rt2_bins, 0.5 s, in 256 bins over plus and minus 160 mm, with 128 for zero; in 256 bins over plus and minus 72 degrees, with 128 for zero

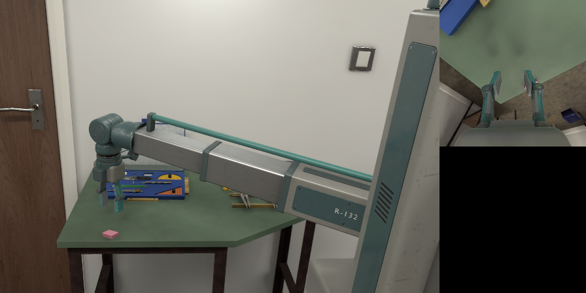R 439 704 59, 2 0 -100, -57 -82 -1, 45. Camera -549 519 630, 93 -11 -36, -9 -99 6

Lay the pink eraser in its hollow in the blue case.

0 84 125 119 128 129 116 135
